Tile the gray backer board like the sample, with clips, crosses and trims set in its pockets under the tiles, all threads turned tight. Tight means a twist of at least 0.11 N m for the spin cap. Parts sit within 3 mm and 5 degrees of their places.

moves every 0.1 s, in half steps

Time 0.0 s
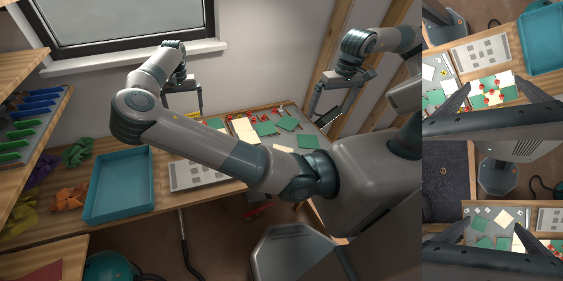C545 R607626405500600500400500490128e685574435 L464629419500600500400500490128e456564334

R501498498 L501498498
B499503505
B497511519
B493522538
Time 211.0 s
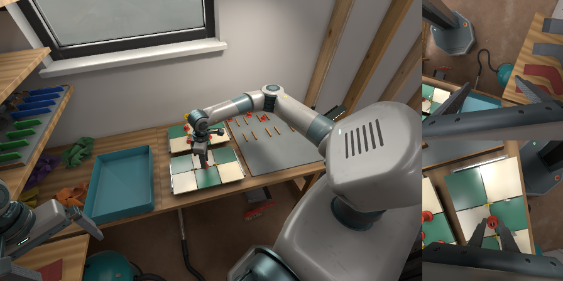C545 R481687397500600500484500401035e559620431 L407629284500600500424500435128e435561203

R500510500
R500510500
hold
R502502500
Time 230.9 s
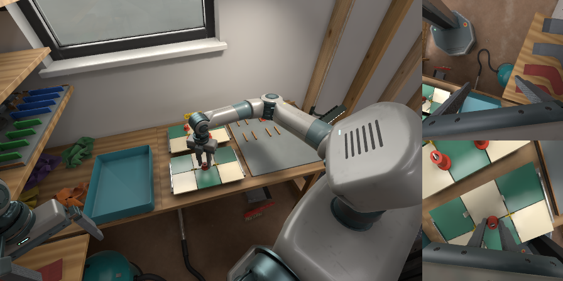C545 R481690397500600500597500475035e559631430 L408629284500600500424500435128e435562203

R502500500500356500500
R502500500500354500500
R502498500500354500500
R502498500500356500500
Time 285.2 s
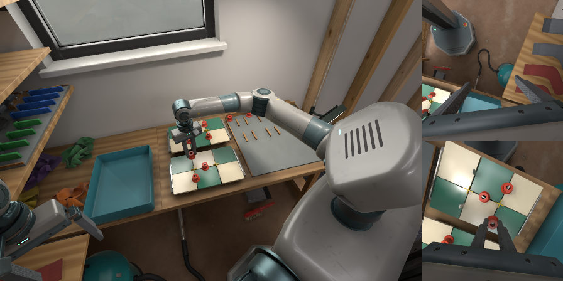C545 R465682408500600500412500453026e548621425 L407629284500600500424500435128e435561203

R502534500
R504524499500500500510
R504510499500500500509
hold
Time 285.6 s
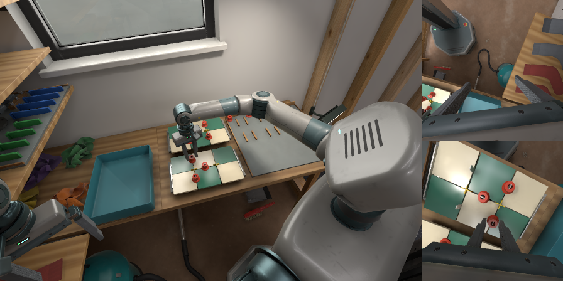C545 R465686408500600500412500453036e548624425 L407629284500600500424500435128e435561203

R502500500
hold
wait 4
R502504500
R502510500
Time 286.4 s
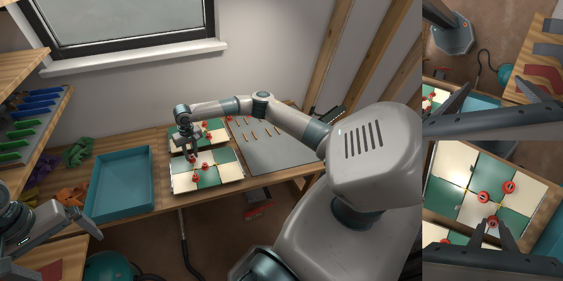C545 R465687408500600500412500453035e548624425 L407629284500600500424500435128e435561203

hold
hold
hold
R502498500500500502489
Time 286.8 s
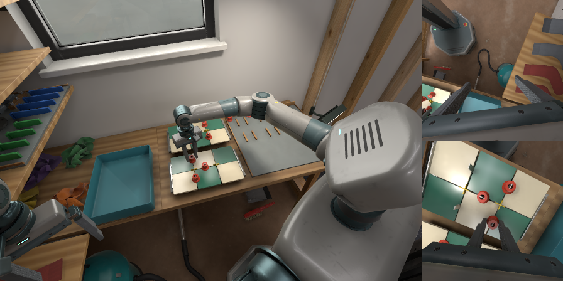C545 R465688408500600500412500453035e548625425 L407629284500600500424500435128e435561203

hold
hold
hold
R504498499500506500500
R504498499500542500496
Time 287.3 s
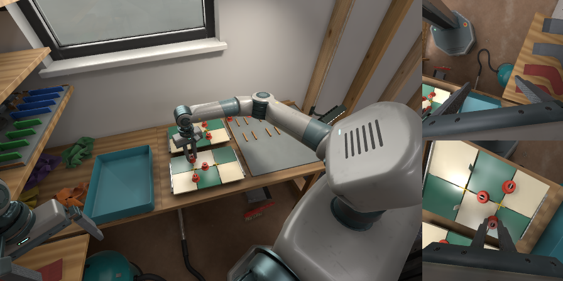C545 R465688408500600500412500453027e548625425 L408629284500600500424500435128e435561203

R504498499500584500500
R502500500500618500500
R502500500498634500500
R502500500498638500500
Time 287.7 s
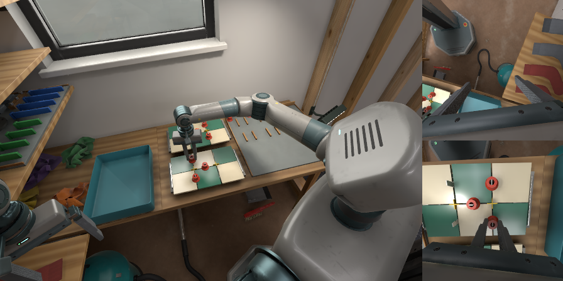C545 R465688408500600500400500505027e548626425 L407629284500600500424500435128e435561203

R502500500500640500500
R502500500500640500500
R502500500500640502500
R504500499500640502500
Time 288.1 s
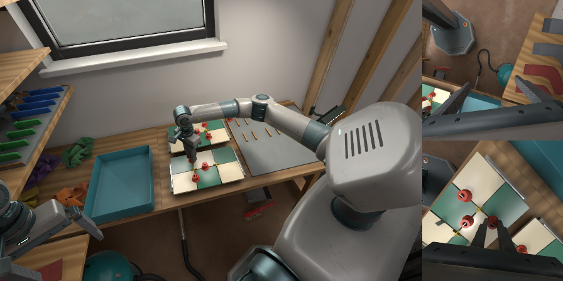C545 R465688408500600500432500573027e548628424 L407629284500600500424500435128e435561203

R504500501500640502500
R502500501500640500500
R502500501500640500500
R502500500500640500500
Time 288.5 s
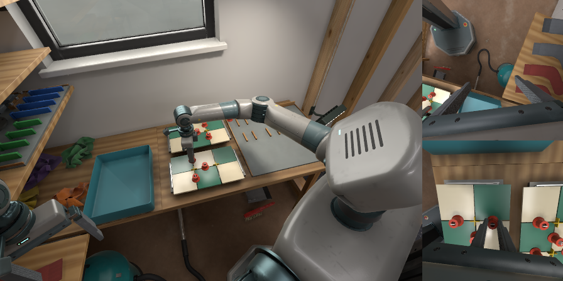C545 R465689408500600500493500600027e548630424 L407629284500600500424500435128e435561203

R502500500500640502500
R502500500500640502500
R502500500500640500500
R502500501500640500500
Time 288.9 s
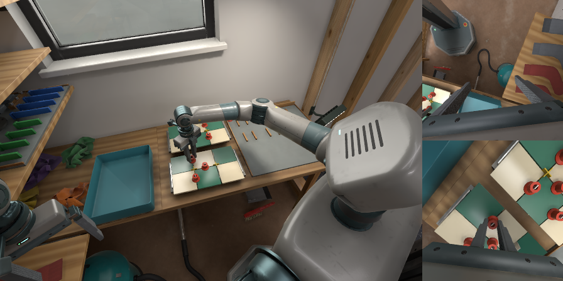C545 R465689408500600500565500576027e548632424 L408629284500600500424500435128e435561203

R502500501500640500500
R504500501500640500500
R504500499500640500500
R504500499500640500500e496496499
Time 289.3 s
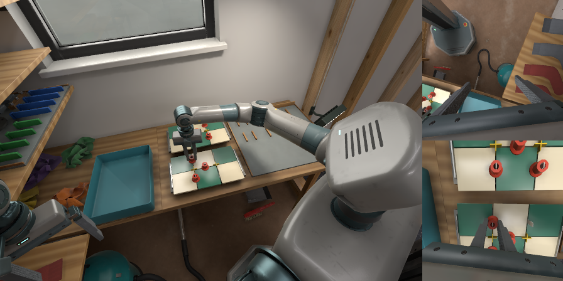C545 R465689408500600500600500508027e547634423 L407629284500600500424500435128e435561203

R502500500500640500500
R502498500500640500500
R502500500500634500500
R502500500500598500500
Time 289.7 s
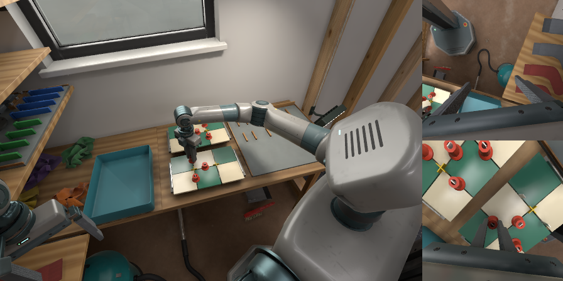C545 R465689408500600500571500429027e547634423 L408629284500600500424500435128e435561203

hold
hold
hold
hold
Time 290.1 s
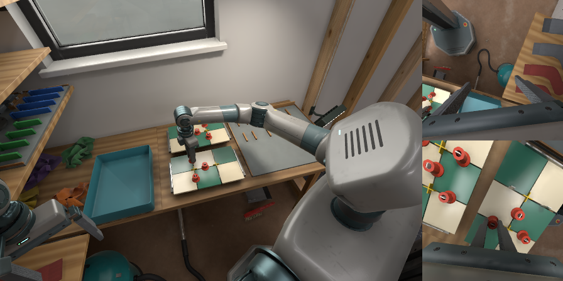C545 R464689408500600500552500415027e547635423 L408629284500600500424500435128e435561203

hold
R504498501500500500510
R504498501500500500508
hold
R502498500
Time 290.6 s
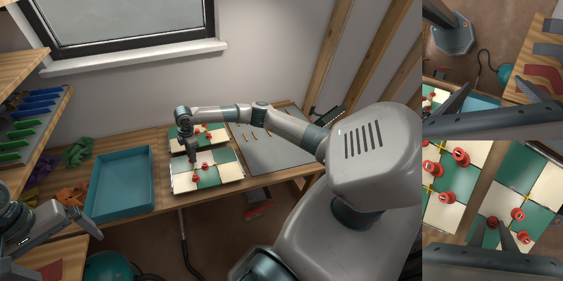C545 R465689408500600500552500415035e547635423 L407629284500600500424500435128e435561203

R502498500500476500500
R502498500500432500500
R502498500500388500500
R502498500500362500500
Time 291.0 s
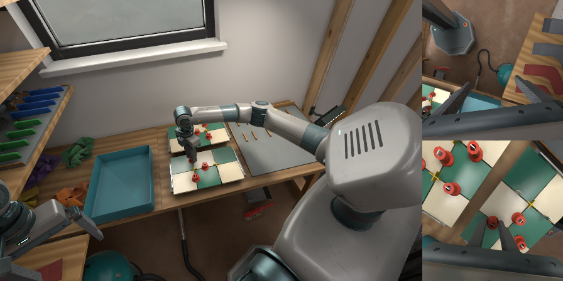C545 R465689408500600500567500426035e547634423 L407629284500600500424500435128e435561203

R502498500500354502500
R504498499500352502500
R504498499500350502500
R504496499500350500500
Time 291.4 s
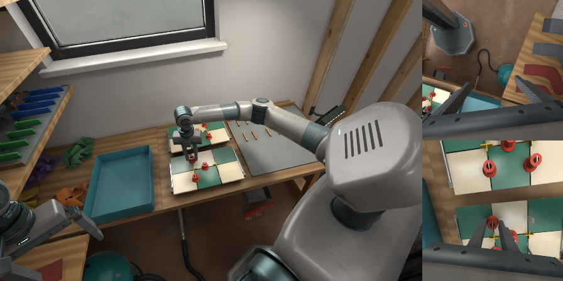C545 R465689408500600500600500497035e548631424 L407629284500600500424500435128e435561203

R502498500500350500500
R502498500500350500500
R502498500500350500500
R502498500500350500500
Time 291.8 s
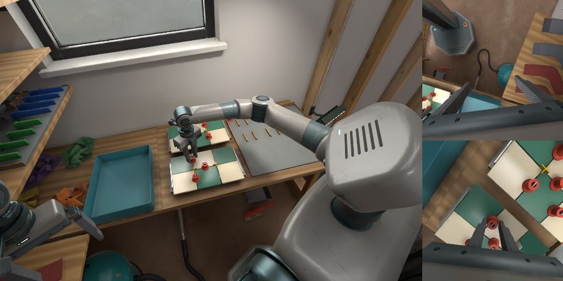C545 R465689408500600500561500579035e548629425 L407629284500600500424500435128e435561203

R502496500500350500500
R502498500500350500500
R502498500500350500500
R502498500500350500500
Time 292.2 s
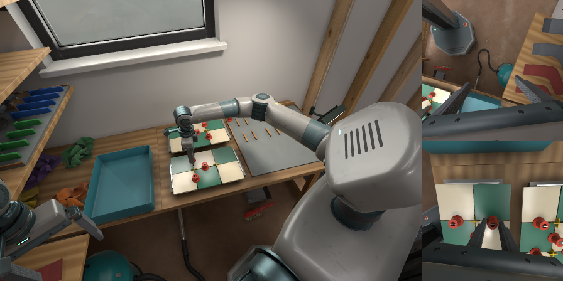C545 R465689408500600500493500600035e548626425 L407629284500600500424500435128e435561203

R504498499500350500500
R504498499500350500500
R502498500500350500500
R502498501500350500500
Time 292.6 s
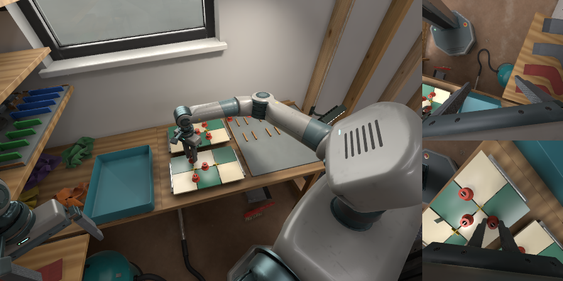C545 R465689408500600500416500554035e548625425 L407629284500600500424500435128e435561203

R502498501500350500500
R504498499500350500500
R504498499500350500500
R502498500500350500500
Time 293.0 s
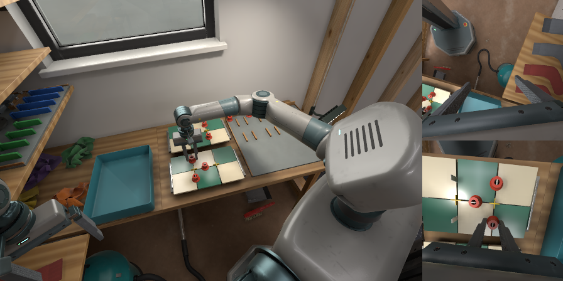C545 R465689408500600500404500474035e548623425 L407629284500600500424500435128e435561203

R502498500500350500500
R502498500500350500500
R502498500500350500500
R502498500500350500500
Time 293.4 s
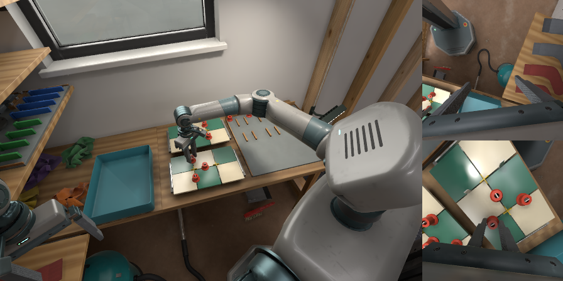C545 R465689408500600500455500411035e548622425 L407629284500600500424500435128e435561203

R502498500500376500500
R504498499500420500500
hold
hold
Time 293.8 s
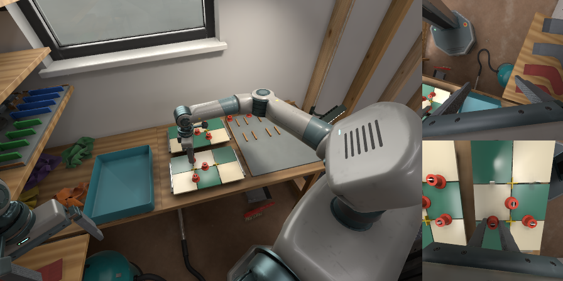C545 R465689408500600500508500400035e548622425 L407629284500600500424500435128e435561203

R502498500500496500489
hold
hold
hold
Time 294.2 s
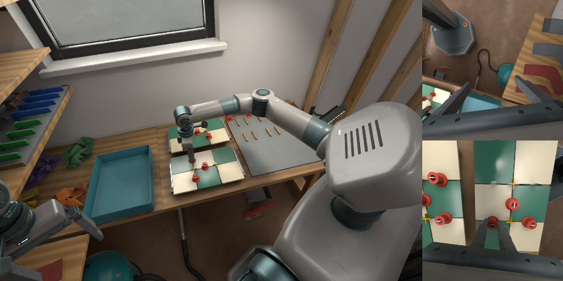C545 R465689408500600500510500400027e548621425 L407629284500600500424500435128e435561203

R502498500500526502496
R502498500500570502500
R502498500500612502500
R502498500500636500500
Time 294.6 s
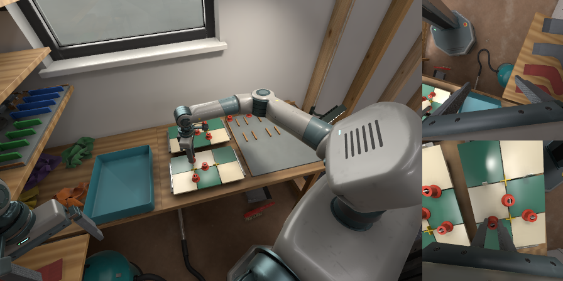C545 R465689408500600500481500402027e548622425 L408629284500600500424500435128e435561203

R502498501500646500500
R502498501500648500500
R502498501500650502500
R502498501500650502500
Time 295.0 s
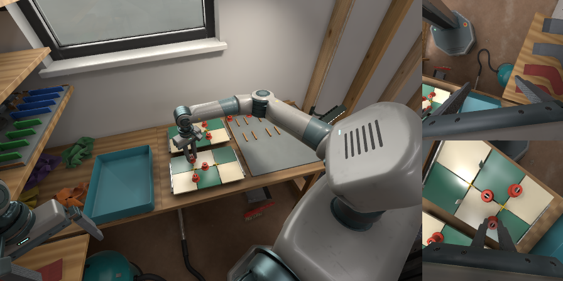C545 R465689408500600500416500447027e548623425 L407629284500600500424500435128e435561203

R502498501500650502500
R502498500500650500500
R502498500500650500500
R502498500500650500500
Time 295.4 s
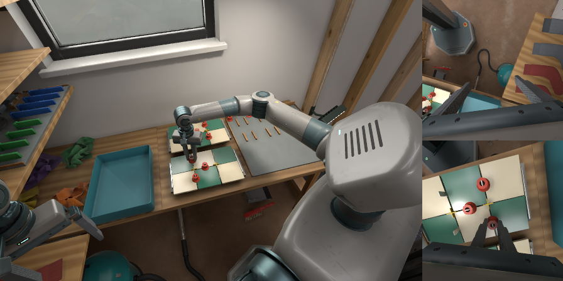C545 R464689408500600500404500527027e548624425 L407629284500600500424500435128e435561203

R504498499500650500500
R504498501500650500500
R504498499500650500500
R504498499500650500500
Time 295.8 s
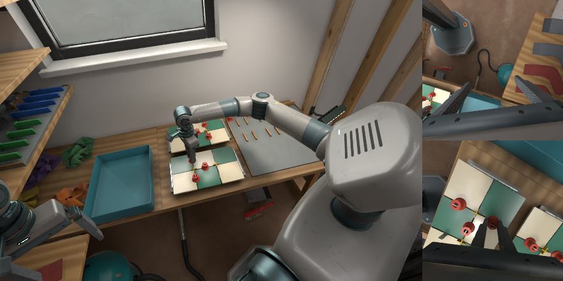C545 R464689408500600500455500589027e548625425 L407629284500600500424500435128e435561203

R504498499500650500500
R504498499500650500500
R504498499500650500500
R504498499500650500500
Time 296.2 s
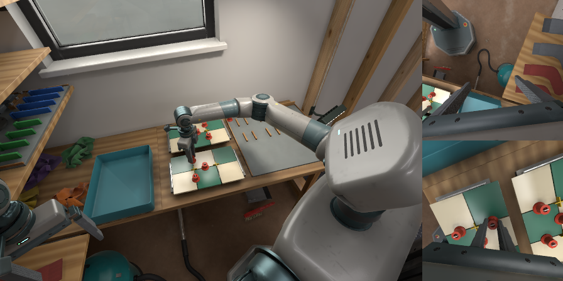C545 R465689408500600500535500593027e548627425 L407629284500600500424500435128e435561203

R504498499500650500500e497522495
R504498499500650500500
R502498500500650500500
R502498500500652500500
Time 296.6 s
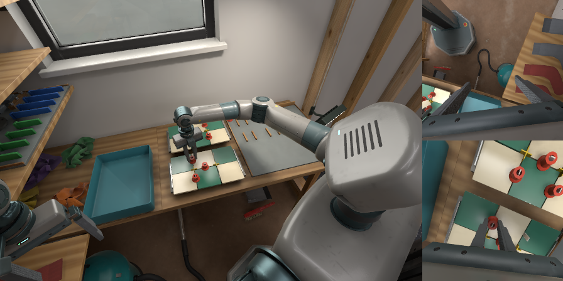C545 R465689408500600500593500537027e548630424 L407629284500600500424500435128e435562203

R502498500500650500500
R502498500500650500500
R502498500500650500500
R502498500500650500500
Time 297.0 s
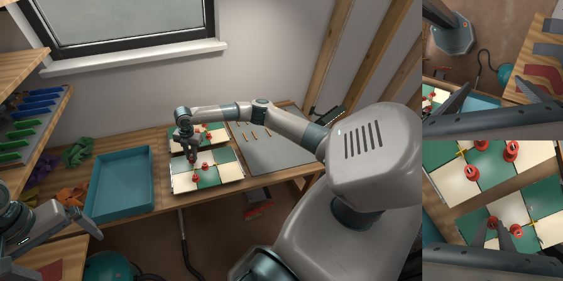C545 R465690408500600500590500456027e547633424 L408629284500600500424500435128e435562203

R504498499500626500500
R504498499500582502500
hold
hold
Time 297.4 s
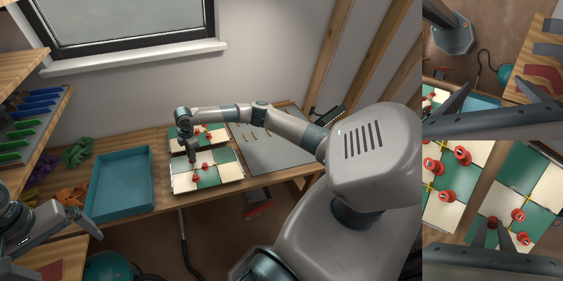C545 R465690408500600501553501415027e547635423 L407629284500600500424500435128e435562203

R502498500
hold
hold
hold
R502498500498500500510
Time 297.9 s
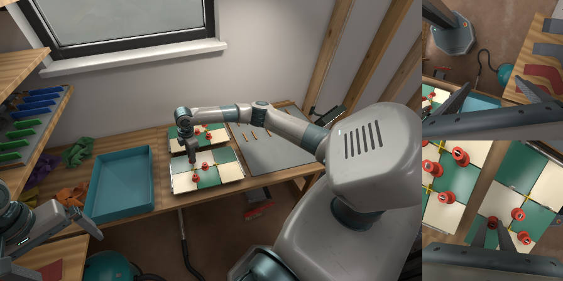C545 R465690408500600501552501414027e547635423 L408629284500600500424500435128e435562203

R502498500498500500508
hold
hold
R504498501500476500500
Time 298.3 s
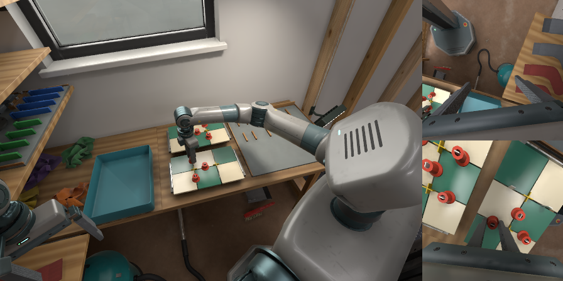C545 R464690408500600500552500414035e547635423 L407629284500600500424500435128e435562203

R504498499500430500500
R502498500502388500500
R502498500500362500500
R502498500500354500500
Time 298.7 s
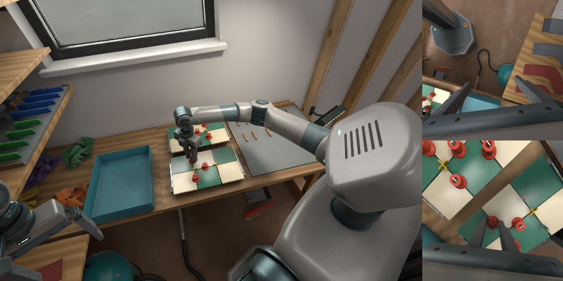C545 R465690408500600500586500448035e547633424 L407629284500600500424500435128e435561203

R502498500500352500500
R502498501500350502500
R504498499500350502500
R504498499500350500500
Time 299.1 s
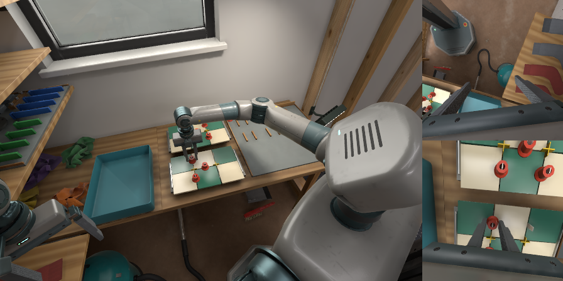C545 R464690408500600500596500528035e548630424 L407629284500600500424500435128e435561203

R504498499500350500500
R502498500500350500500
R502496500500350500500
R502498500500350500500
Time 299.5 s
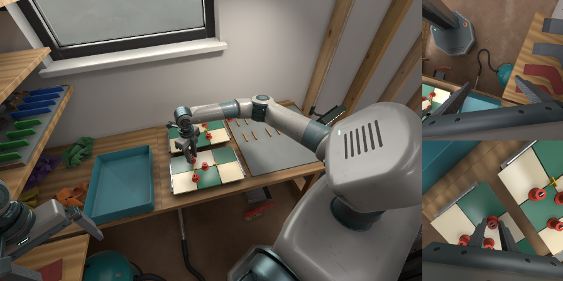C545 R465690408500600500544500590035e548628425 L407629284500600500424500435128e435561203

R502498500500350500500
R502498500500350500500
R502498500500350500500
R502498500500350500500
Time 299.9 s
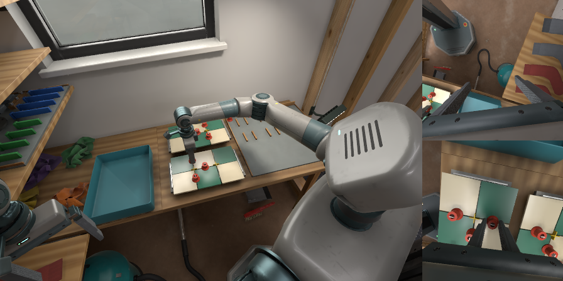C545 R465690408500600500463500593035e548626425 L407629284500600500424500435128e435561203

R502498500500350500500
R502498500500350500500
R504498499500350500500
R504498499500350500500
